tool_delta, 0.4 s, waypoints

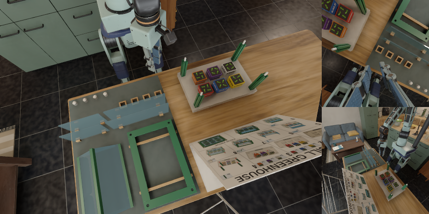R -46 462 364, 0 100 0, -49 0 -87, 26. Base. Camera 673, -4 93 37, 100 4 0

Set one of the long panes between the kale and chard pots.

R487546505500500467497
